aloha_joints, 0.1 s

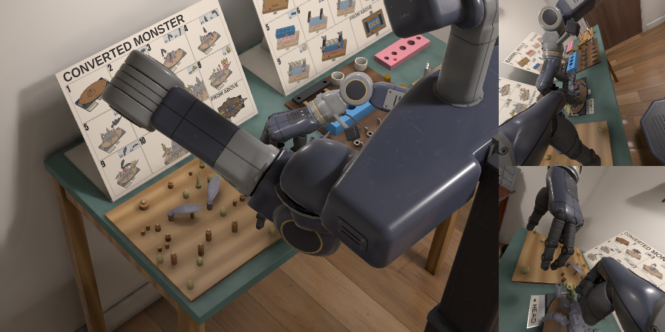R joints 70 33 -96 100 69 -49 -41, 436 -47 84, 12 32 -94, 48 81 33, 0, tips 21 44 80, 18 47 124, 6 43 74, -10 40 66, -22 39 59. L joints 20 110 -145 118 -9 -15 113, 342 42 107, -1 1 -100, -40 92 1, 96, tips 15 12 123, 24 -103 125, 6 -107 125, -10 -40 66, -22 -40 59. Torso joints 649. Base. Camera -402 787 1345, 50 -46 -73, -66 -75 1
[0.348, 1.915, -2.527, 2.066, -0.152, -0.254, 1.972, 1.00, 0.015, 0.012, 0.123, 0.024, -0.103, 0.125, 0.006, -0.107, 0.125, -0.010, -0.040, 0.066, -0.022, -0.040, 0.059, 1.215, 0.584, -1.677, 1.743, 1.209, -0.853, -0.712, 0.00, 0.021, 0.044, 0.080, 0.018, 0.047, 0.124, 0.006, 0.043, 0.074, -0.010, 0.040, 0.066, -0.022, 0.039, 0.059, 0.649, 0.000, 0.000, 0.000]

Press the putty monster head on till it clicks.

[0.348, 1.915, -2.527, 2.066, -0.151, -0.254, 1.972, 1.00, 0.015, 0.005, 0.123, 0.024, -0.101, 0.125, 0.006, -0.102, 0.125, -0.010, -0.040, 0.065, -0.021, -0.040, 0.059, 1.221, 0.578, -1.682, 1.738, 1.210, -0.850, -0.716, 0.00, 0.021, 0.044, 0.081, 0.017, 0.048, 0.124, 0.006, 0.043, 0.074, -0.010, 0.040, 0.066, -0.022, 0.039, 0.060, 0.649, 0.000, 0.000, 0.000]
